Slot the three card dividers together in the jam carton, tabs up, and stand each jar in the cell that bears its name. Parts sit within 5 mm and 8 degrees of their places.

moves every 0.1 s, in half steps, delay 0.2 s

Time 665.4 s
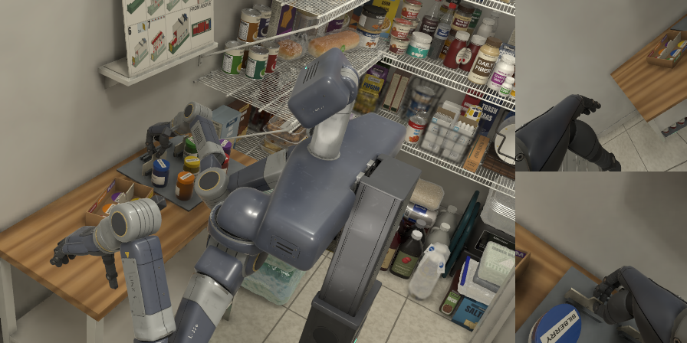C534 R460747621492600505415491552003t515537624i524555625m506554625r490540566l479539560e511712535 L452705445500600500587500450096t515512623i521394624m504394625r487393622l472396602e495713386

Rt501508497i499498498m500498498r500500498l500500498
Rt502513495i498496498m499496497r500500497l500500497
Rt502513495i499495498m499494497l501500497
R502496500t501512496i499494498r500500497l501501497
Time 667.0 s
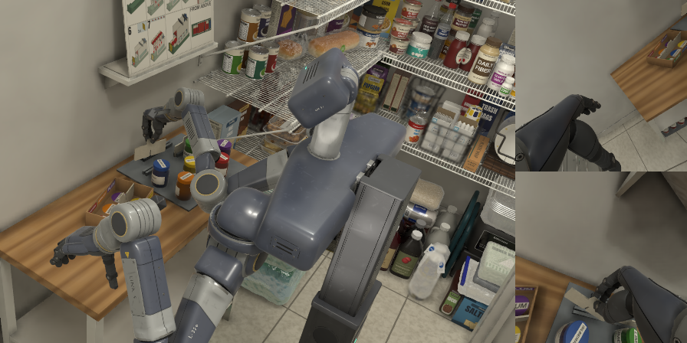C534 R456726606493600506431491571000t515539623i524553625m506553625r490541557l478541551e508704520 L452705445500600500587500450096t515512623i521394624m504394625r487393622l472396602e495713386

R477494405500534500500
R479498402498534500500r500502499
R477500403498534500500
R477502405500534500500
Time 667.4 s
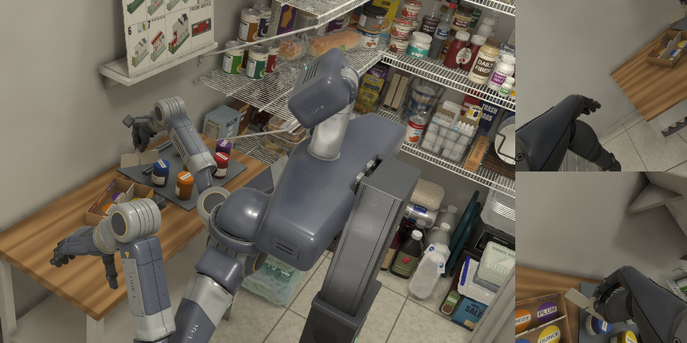C534 R451723587495600508449490586000t515539623i524553625m506553625r490542556l478541551e514706506 L452705444500600500587500450096t515512623i521394624m504394625r487393622l472396602e494713386

R478508409500532500500
R482516416498530500500e506486478
R486526434498524500500
R490534453498518500500
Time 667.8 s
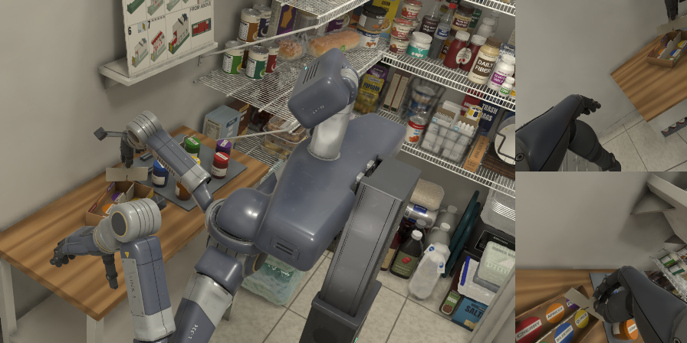C534 R446724566497600509472490596000t515539623i524553625m506553625r490543556l478541551e518706498 L452705445500600500587500450096t515512623i521394624m504394625r487393622l472396602e494713386

R495536475498512500500
R500530490500508500500
R502518500
hold
